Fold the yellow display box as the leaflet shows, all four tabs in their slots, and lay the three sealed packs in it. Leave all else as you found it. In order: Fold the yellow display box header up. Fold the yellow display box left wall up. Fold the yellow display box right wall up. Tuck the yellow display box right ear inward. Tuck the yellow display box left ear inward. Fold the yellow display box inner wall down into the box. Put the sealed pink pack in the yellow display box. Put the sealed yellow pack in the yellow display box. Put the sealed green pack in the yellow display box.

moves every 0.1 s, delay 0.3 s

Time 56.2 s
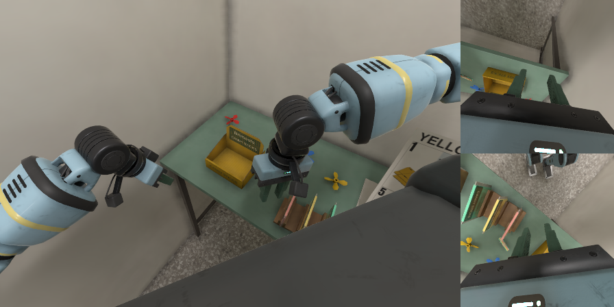C550 R525612312493599490405490470030e603532322 L453622333521591535414500551044e397587258 E479550

B488508508
hold
hold
hold
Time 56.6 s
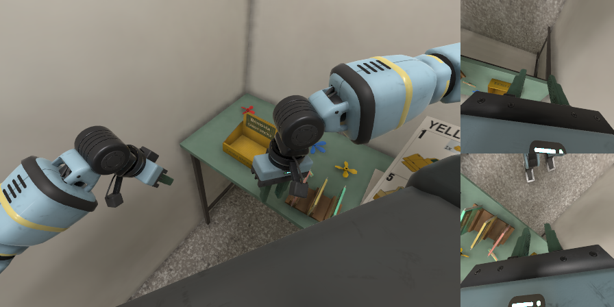C550 R525612313493599491405491470030e601532321 L453621334521591535414500551044e396587255 E479550

hold
hold
hold
hold
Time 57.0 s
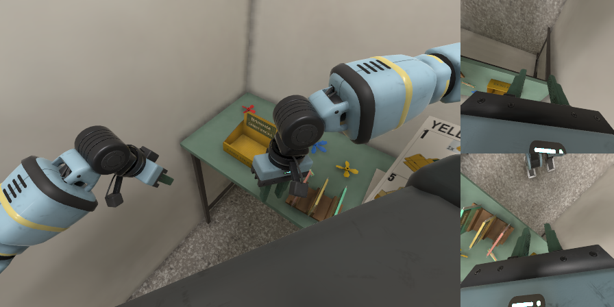C550 R525612312493599490405490470030e601532320 L453622333521591535414500551044e396587253 E479550

R514501510498511499514
R528501520497523498500
R539502528496533497500
R545503531495538496500
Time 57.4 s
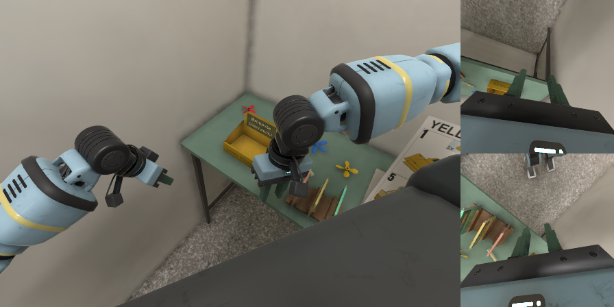C550 R525612312493599490405490472030e601532320 L453622333521591535414500551044e396587253 E479550

R546503532495538496500e531507475
R542504530496536496500e525504478
R532509523497528497500
R522514515498518498500
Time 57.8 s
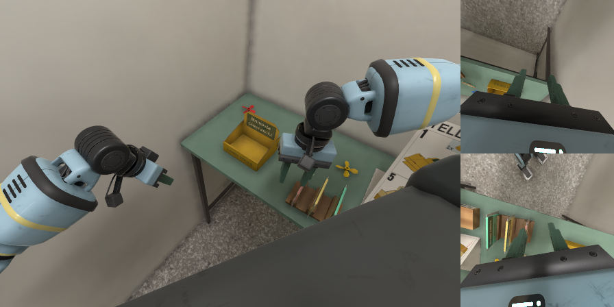C550 R542613325492599487403495522044e615536311 L453622333521591535414500551044e396587253 E479550

R511513507499509499500
R503507503e500507500
R500503500
hold
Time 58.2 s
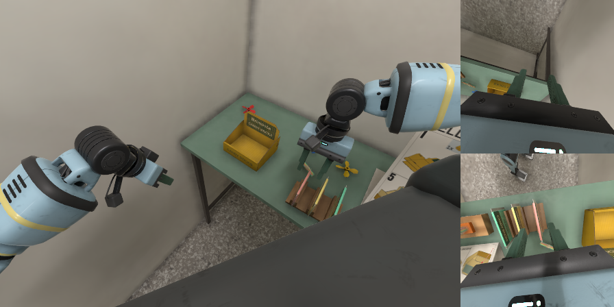C550 R555617334490598486418500557044e623539304 L453622333521591535414500551044e396587253 E479550

R499500500
hold
hold
hold
R498513499
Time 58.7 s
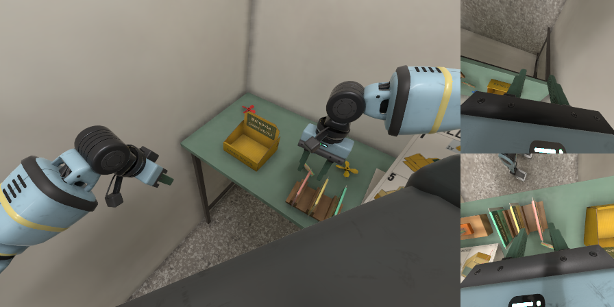C550 R555618334490598486418500557044e623540304 L453622333521591535414500551044e396587253 E479550

R496526499500499500500
R497531499
R498526499
R500515499
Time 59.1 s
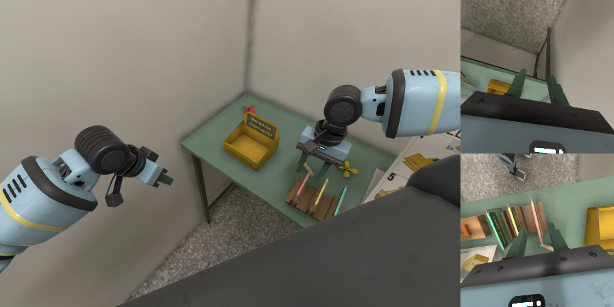C550 R554622334490598486418500557044e622541305 L453622333521591535414500551044e396587254 E479550

R500505499
hold
R500500500
hold
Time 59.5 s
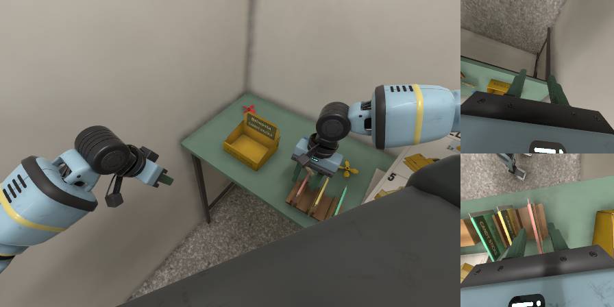C550 R553631334490598486417500556044e620544308 L453622333521591535414500551044e396587254 E479550

hold
hold
R500499501
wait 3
R500500500500500500460
R500500500500500500460
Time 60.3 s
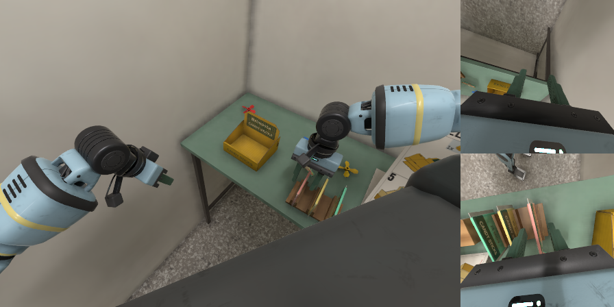C550 R553631334490598486417500556044e620544308 L453622333521591535414500551044e396587253 E479550

R500500500500500500465
hold
hold
hold
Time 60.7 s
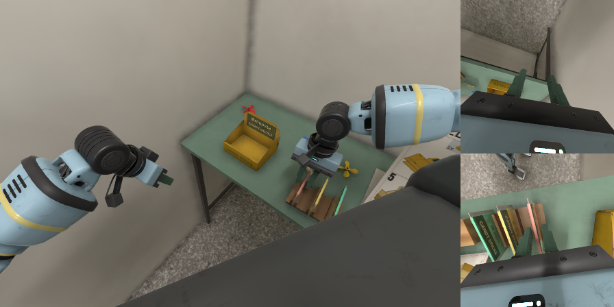C550 R553631334490598486417500556014e620544308 L453622333521591535414500551044e396587253 E479550

hold
hold
hold
hold
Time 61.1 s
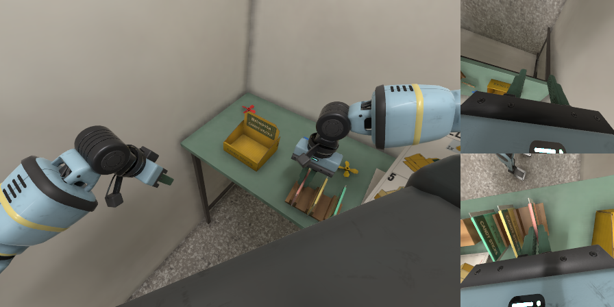C550 R553631334490598486417500556006e620544308 L453622333521591535414500551044e396587253 E479550

hold
R500482500
R499462501500499500500
R496449505500496498500e501483498
R490448511500490495500e488479510
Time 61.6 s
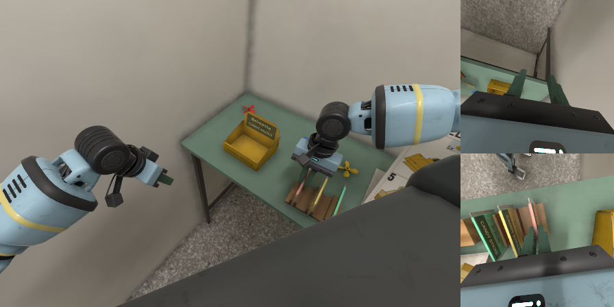C550 R553631334490598486417500556006e620544308 L453622333521591535414500551044e396587253 E479550

R478464526501477490500e462478531
R468486538501465485500e437482546
R464499544502459482500e425487545
R464503544503458482500e424493535
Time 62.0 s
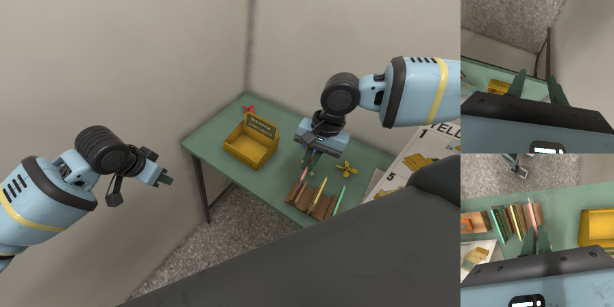C550 R551611336494599486413502550006e619537308 L453622333521591535414500551044e396587254 E479550

R464503544503458483500e426497525
R464505544503458483500e429501518
R464505545504459483500e433504511
R465505544504462484500e440508505
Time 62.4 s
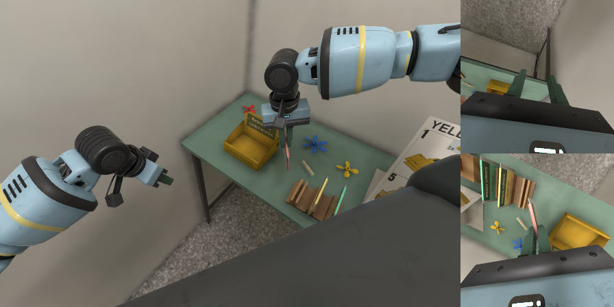C550 R538608353524597494403524497006e590531325 L453622333521591535414500551044e396587253 E479550

R471508537503469487500e453510501
R480515526502478491500
R490514516501488495500
R498509507
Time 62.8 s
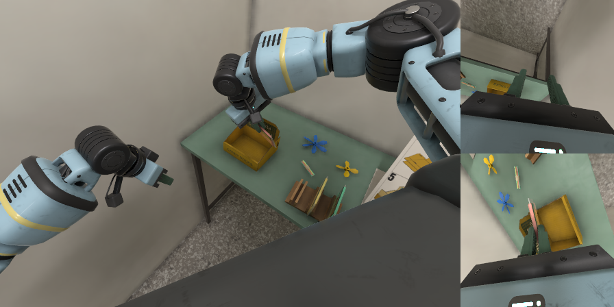C550 R520610375545587521434548443006e557535330 L453622334521591535414500551044e396587254 E479550

R501506502501499500500
hold
hold
hold
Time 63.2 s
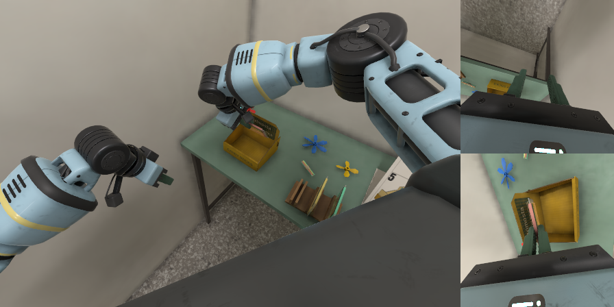C550 R516614380547583529447553434006e552538330 L453621333521591535414500551044e396587253 E479550

R505513503
R510526506
R512533508500501500500
R510531508
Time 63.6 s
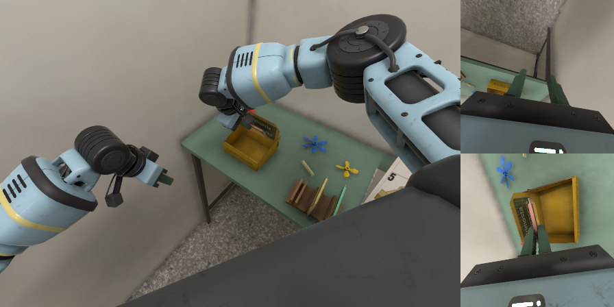C550 R516615380546583530447553434006e552538330 L453622333521591535414500551044e396587253 E479550

R507528505e500523499
R504522502e500520498
R502513501e499511499
hold
